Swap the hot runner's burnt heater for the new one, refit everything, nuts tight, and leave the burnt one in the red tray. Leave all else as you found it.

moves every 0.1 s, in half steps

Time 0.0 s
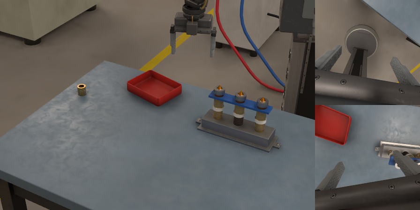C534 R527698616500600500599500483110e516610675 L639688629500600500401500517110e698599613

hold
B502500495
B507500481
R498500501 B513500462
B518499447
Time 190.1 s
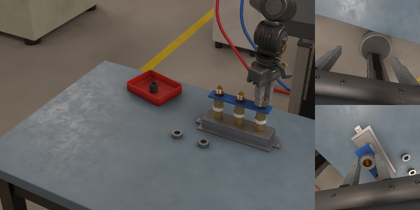C534 R578716576500600500418500442032e547630626 L662688590500600500411500545110e722607573

R499500502500620500500e504494500
R499500502500616500500
R499500502500618500500e501500498
R499500502500618500500e503496499
R499500502500620500500e503498499
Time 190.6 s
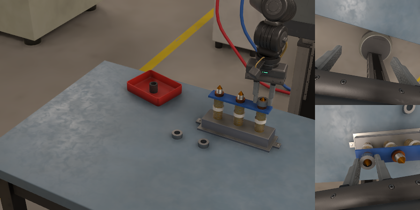C534 R578717576500600500406500535032e547629626 L662688590500600500411500545110e722607573

R499500502500618500500e500500500
R499500502500618500500e501500498
R500500500500618500500e503498499
R500500500500618500500e500502500
R500500500500618500500e502496501
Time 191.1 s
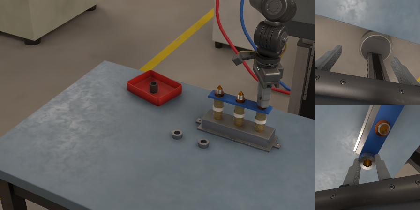C534 R578717576500600500487500599032e547629626 L662688590500600500411500545110e721607573

R499500502500618500500
R499500502500620500500e500500500
R499500502500618500500e499498502
R500500500500618500500e503498499
R500500500500618500500e501502498
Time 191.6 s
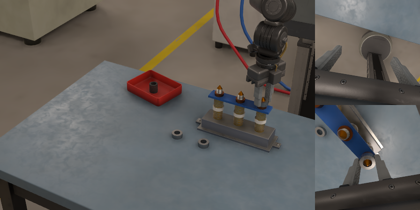C534 R578717576500600500587500549032e547629626 L662688590500600500411500545110e722607573

R500500500500616500500e500500500
R500502500500610500511
R499502502500572500500
hold
R500500500500504500500
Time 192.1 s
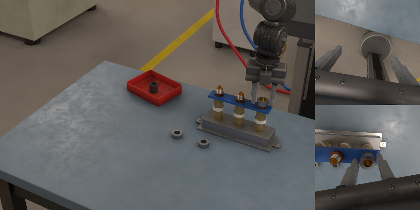C534 R577717576500600500597500478043e546631626 L662688590500600500411500545110e721607573

hold
hold
hold
R500500500500452500500e508486503
R499500502500404500500
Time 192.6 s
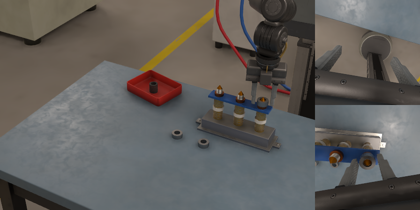C534 R578717575500600500599500490043e547630626 L662688590500600500411500545110e722607573

R499500502500382500500
R502500501500382500500e516472505
R500500500500382500500
R500500500500382500500
R500500500500382500500
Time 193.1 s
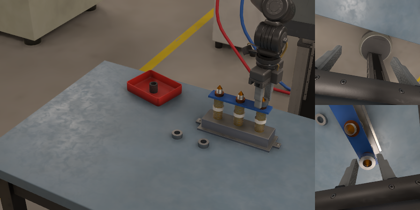C534 R578717576500600500556500583043e550624627 L662688590500600500411500545110e722607573

R500498500500384500500e520472506
R499498502500384500500
R499500502500382500500e509488504
R500500500500380500500e499500502
R500500500500380500500e497502501
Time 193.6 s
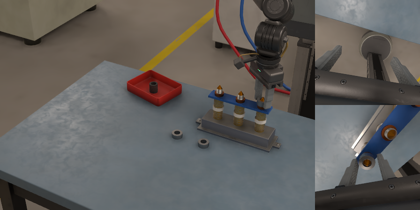C534 R578717576500600500464500593043e554619628 L662688590500600500411500545110e722607573

R498500499500384500500e498500499
R500500500500382500500e498502499
R500500500500380500500
R500500500500382500500e499500502
R500498500500382500500e497500501
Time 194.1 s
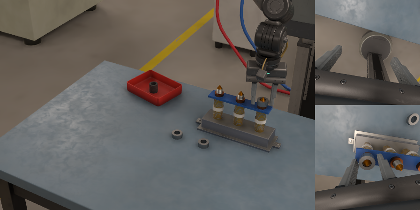C534 R578717576499600500400499501043e554619628 L662688590500600500411500545110e721607573

R500500500500384500500e499500502
R499500502500380500500e497500501
R500500500500382500500
R500500500500382500500e502498501
R502500501500382500500e496506500
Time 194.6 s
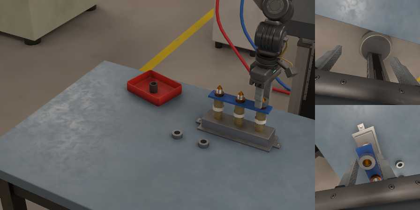C534 R578717576499600500451500413043e554619628 L662688590500600500411500545110e721607573

R500498500501382498500
R498500499500382500500e501500498
R500500500500382500500
R502500501500390500480
R500498500500430500500
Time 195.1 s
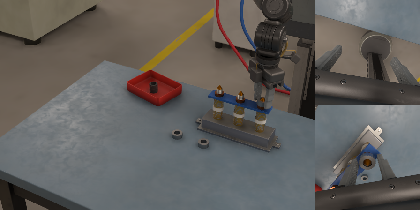C534 R578717575500600500552500415043e555617629 L662688590500600500411500545110e721607573

hold
R499500502500496500500
hold
hold
hold
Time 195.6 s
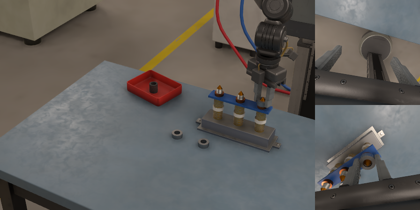C534 R578717576500600500562500421032e556617629 L662688590500600500411500545110e722607573

R500500500500548500500
R500500500500596500500
R500500500500618500500
R500500500500616500500
R499500502500616500500
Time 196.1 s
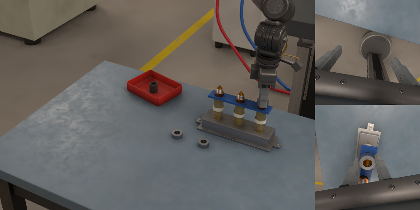C534 R578717576500600500480500402032e552621628 L662688590500600500411500545110e722607573

R499500502500618500500
R499500502500618500500
R499500502500618500500
R499500502500616500500
R499500502500618500500e491520496
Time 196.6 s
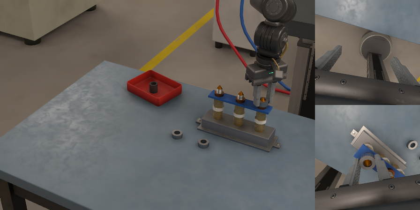C534 R578717576500600500404500471032e547629626 L662688590500600500411500545110e722607573

R499500502500618500500e498504499
R499500502500618500500e500500500
R499500502500618500500e500498500
R499500502500618500500e497502501
R499500502500618500500e500500500
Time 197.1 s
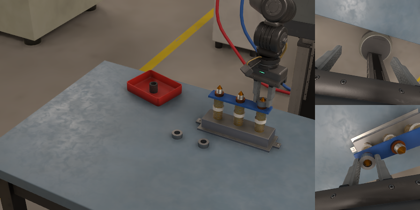C534 R578717576500600500430500571032e547630626 L662688590500600500411500545110e721607573

R499500502500616500500e502496501
R499500502500618500500e500500500
R500500500500618500500e500500500
R500500500500618500500e500500500
R499500502500618500500e503498499
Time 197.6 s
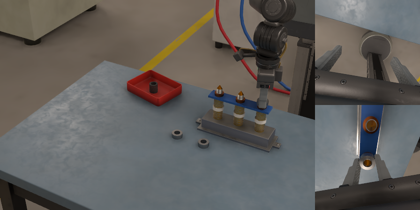C534 R578717576500600500529500596032e547629626 L662688590500600500411500545110e721607573

R499500502500618500500
R499500502500618500500e500500500
R500500500500616500500e503496499
R500500500500618500500e506494499
R500500500500620500500
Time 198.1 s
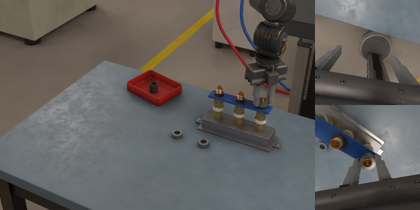C534 R578717576500600500598500520032e547629626 L662688590500600500411500545110e722607573

R500500500500612500510
R499500502500572500500
hold
R500500500500504500500
hold
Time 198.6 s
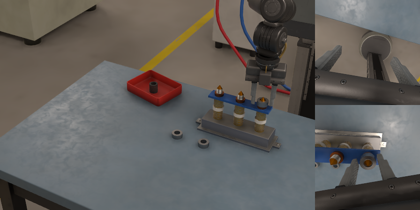C534 R578717576500600500597500478042e545632626 L662688590500600500411500545110e722607573

hold
hold
R500500500500452500500e508484503
R500500500500404500500
R502498501500384500500
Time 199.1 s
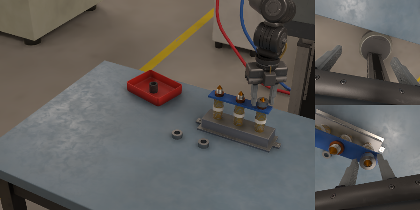C534 R578717575500600500598500522042e547630626 L662688590500600500411500545110e722607573

R502498501500382500500e516472505
R499500502500382500500
R500500500500382500500
R500500500500382500500
R500498500500384500500e521472504
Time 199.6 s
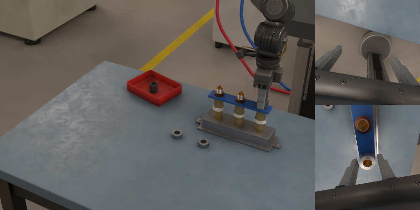C534 R578717576500600500527500596042e550624627 L662688590500600500411500545110e722607573

R499498502500382500500
R500498500500382500500
R500500500500384500500e509490501
R500500500500382500500e500500500
R500500500500380500500e496504500
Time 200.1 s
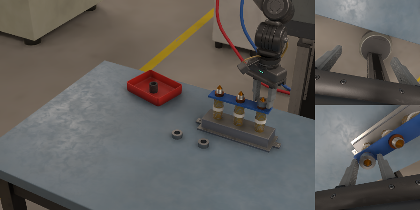C534 R578717576500600500428500569042e554619628 L662688590500600500411500545110e721607573

R500500500500382500500
R500500500500382500500e499500502
R500500500500384500500e497502501
R500500500500382500500e497502501
R499500502500382500500e499498502
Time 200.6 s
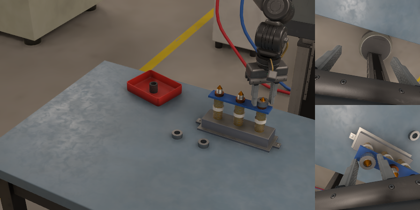C534 R578717576500600500405500470042e554619628 L662688590500600500411500545110e722607573

R499500502500382500500e499500502
R500500500500382500500e497500501
R500500500500382500500e500500500
R500500500501382498500e502498501
R500500500501380498500e500500500
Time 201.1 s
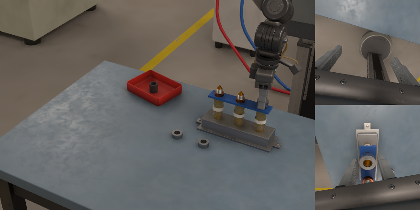C534 R578717576500600500482500402042e554619628 L662688590500600500411500545110e722607573

R500498500500382500500
R500500500500384500500
R502498501500392500480
R502498501500430500500
R500500500500474500500
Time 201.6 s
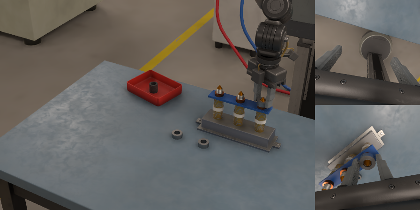C534 R578717576500600500561500421033e557616629 L662688590500600500411500545110e721607573

hold
R500502500500500500500
hold
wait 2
R500502500500548500500
R500502500500596500500
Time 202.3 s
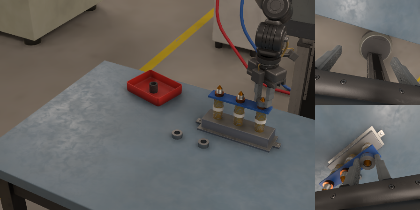C534 R578717576500600500560500420032e557616629 L662688590500600500411500545110e721607573

R500502500500618500500
R500502500500618500500
R499502502500620500500
R499502502500622500500
R499502502500622500500
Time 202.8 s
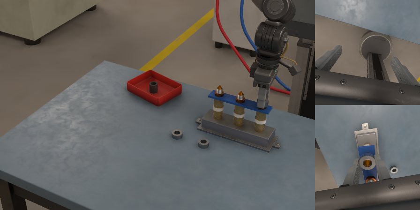C534 R578717576500600500460500408032e551623627 L662688590500600500411500545110e722607573

R499502502500620500500
R499502502500620500500
R499502502500620500500
R499502502500620500500e488522497
R499502502499620502500e496506500
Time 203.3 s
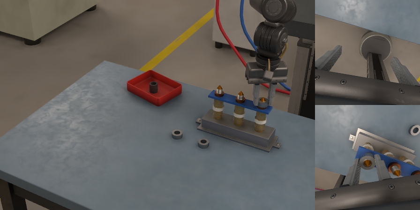C534 R578717575500600500400500502032e547630626 L662688590500600500411500545110e722607573

R499502502499622502500e500500500
R499502502499620502500e500500500
R501502503500620500500e502496501
R501502503500620500500
R502502501500618500500e501502498
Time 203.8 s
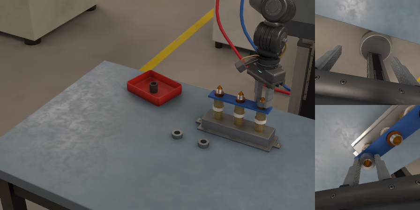C534 R578717575500600500455500590032e547630626 L662688590500600500411500545110e721607573

R502502501500618500500e501502498
R502502501500618500500e503498499
R502502501500620500500
R500502500500620500500e500500500
R500502500500620500500e502498501
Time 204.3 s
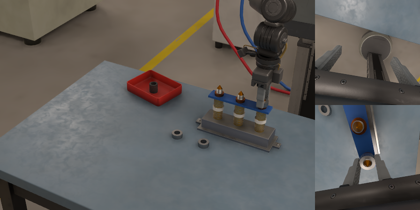C534 R578717576500600500557500582032e547630626 L662688590500600500411500545110e721607573

R500502500500620500500e502498501
R500502500500618500500e498504499
R500502500500618500500e498502499
R500502500500612500500
R500502500500574500500
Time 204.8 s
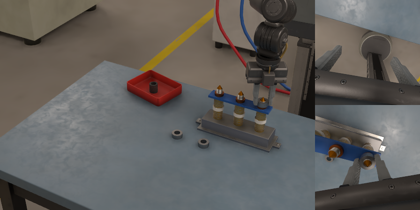C534 R578717576500600500600500492032e547630626 L662688590500600500411500545110e721607573

hold
hold
hold
R500502500500506500519
hold
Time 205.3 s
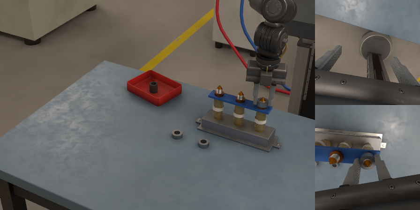C534 R578717576500600500598500480036e546631626 L662688590500600500411500545110e721607573

hold
hold
R500492500500502500505
R500480500
R496462500498488499500e504468512
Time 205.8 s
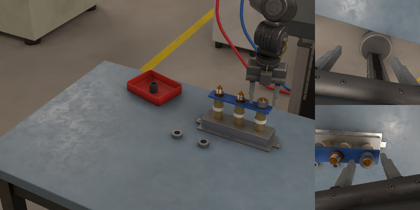C534 R578716576500600501598500478056e547631626 L662688590500600500411500545110e721607573

R489444498498468499500e509450520
R478436498500452500500e511442524
R466444497500442500500e509448523
R447462494500432500500
R427480488500422500500
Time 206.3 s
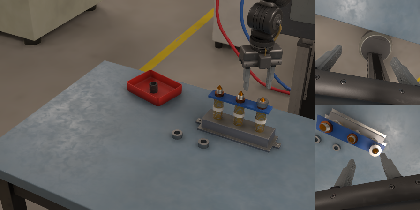C534 R570702575500600500598500522056e548618632 L662688590500600500411500545110e721607573

R412500486500410500500
R402518486500398500500
R403534487500394500500
R412548488499396502500e469542492
R425564487499398502500e461568487
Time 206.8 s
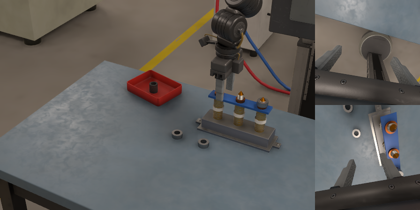C534 R546708571500600500544500590056e543621633 L662688590500600500411500545110e722607573

R439578491500398500500e460580484
R454590494500396500500e468580484
R467602495499390502500e474580485
R482600498499400502500e480580487
R493592500499414502500
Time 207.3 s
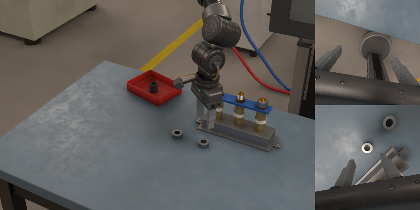C534 R535730570500600500461500592056e535642629 L662688590500600500411500545110e721607573

R498570499500442500500e497550491
R500550500500468500500e496540495
R502528501
hold
R500502500
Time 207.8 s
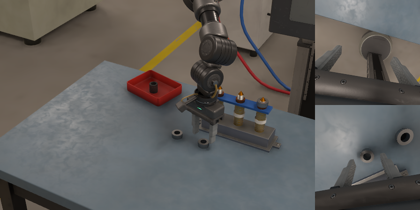C534 R535744570500600501431500572056e534651627 L662688590500600500411500545110e722607573

hold
hold
R500510500500498500500
R500520500
R500528500
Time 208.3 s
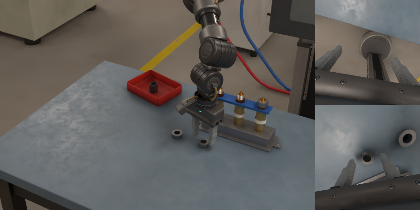C534 R535747569500600501430500572056e534653627 L662688590500600500411500545110e722607573

R501528498
R501522498
R500512500
R499504502
hold
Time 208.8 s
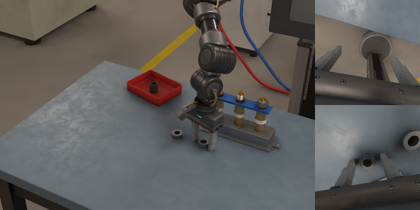C534 R535751569500600500430500572056e535656626 L662688590500600500411500545110e722607573

R500500500
R500500500500500500470
hold
R500500500
hold
hold
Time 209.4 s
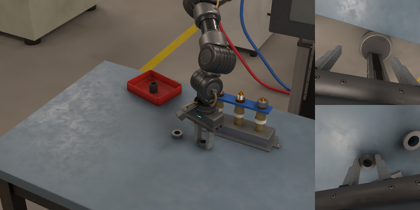C534 R535751569500600500430500572033e535656626 L662688590500600500411500545110e722607573

hold
hold
R500500500500500500492
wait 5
R500488500
R500474500500496500500
R500452500498474499500
R502436501500446500500e495454511
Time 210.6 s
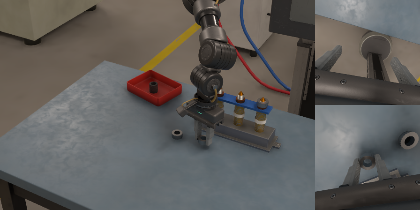C534 R535746569500600500425500566033e534652627 L662688590500600500411500545110e722607573

R502428501500420500500e502450508
R502426501500400500500e505448508
R502426501500392500500e508444510
R503426502500392500500e511446509
R508428505500392500500e512446510
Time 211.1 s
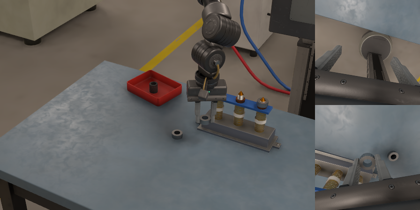C534 R535727569500600500401500486033e535638630 L662688590500600500411500545110e721607573

R515428507500392500500e511448512
R525434514502394501500e514444516
R535440520502392501500e508450517
R546450525501390498500
R554462528501392498500
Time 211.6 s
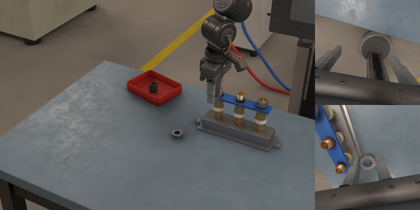C534 R543710573500600500458500409033e537624635 L662688590500600500411500545110e721607573

R559476534500392500500
R563488536500394500500
R564498534501400498500
R559504531501412498500
R544506524500444500500
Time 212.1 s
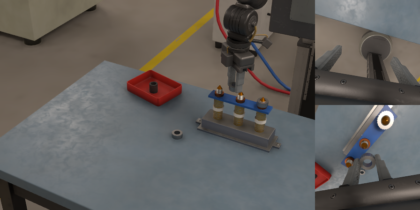C534 R558707582500600500546500411033e541614639 L662688590500600500411500545110e721607573

R530506517500474500500
R516502508501492498500
hold
hold
hold
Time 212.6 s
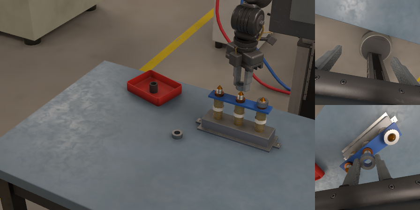C534 R563708584500600500557500418033e541613639 L662688590500600500411500545110e721607573

R499512502
R499524502
R500534500
R500536500
R500528500
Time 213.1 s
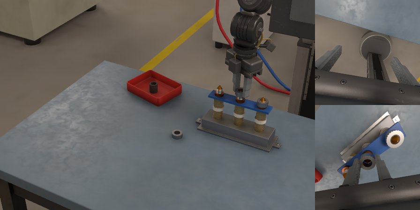C534 R562715584500600500557500418033e540617637 L662688590500600500411500545110e721607573

R500516500
R500504500499500502500
R500502500
hold
hold
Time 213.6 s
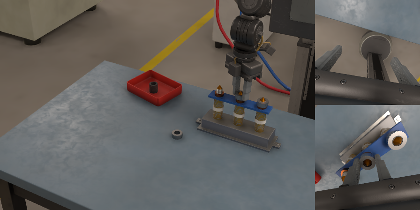C534 R563717584500600500557500418033e540618636 L662688590500600500411500545110e721607573

R500502500500548500500
R500502500500596500500
R500502500500618500500
R500502500500618500500
R500502500500618500500
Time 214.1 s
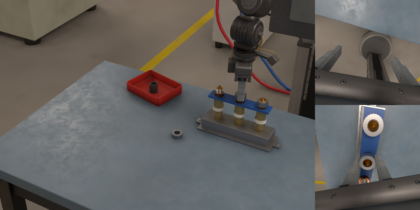C534 R563717584500600500474500403033e537623636 L662688590500600500411500545110e721607573

R500502500500622500500e489518498
R500502500500620500500
R500502500500618500500
R499502502500620500500
R499502502500620500500e497508498
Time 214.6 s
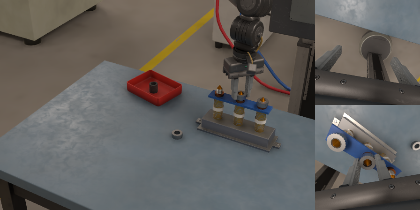C534 R562717584500600500403500477033e533628635 L662688590500600500411500545110e722607573

R499502502500620500500
R502502501500618500500e501500498
R502502501500620500500e503498499
R502502501500618500500e500500500
R502502501500616500500e500500500
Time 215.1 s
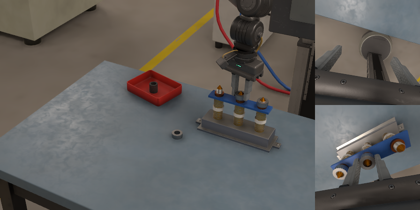C534 R562717584500600500426500567033e533628635 L662688590500600500411500545110e721607573

R502502501500618500500
R502502501500620500500e500500500
R502502501500620500500
R502502501500618500500e502498501
R502502501500618500500e502498501
